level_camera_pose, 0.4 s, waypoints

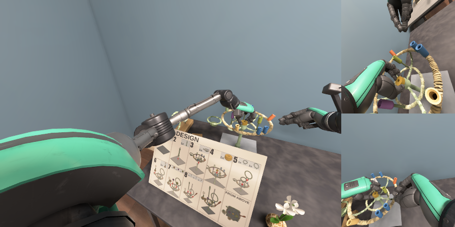R 431 326 400, -46 70 55, 77 0 64, 0, tips 14 41 124, 23 49 125, 6 50 125, -10 41 60, -21 40 54. L 353 408 520, 19 97 16, -98 20 -1, 20, tips 17 -30 124, 23 -66 125, 4 -64 125, -10 -43 56, -22 -42 51. Base. Head 48 28. Camera 608, -5 53 85, 100 9 0
R608581350454570555577500564000t500500500i500500500m500500500r500500500l500500500 L588602380519597516402520499020t500500500i500500500m500500500r500500500l500500500 B500500500 E500500

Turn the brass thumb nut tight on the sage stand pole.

R608582350453569555577500564000t500503499i500499500m500500499l501500500 L589602380521597515402520502005t496461480i498522492m501520490 B500500501
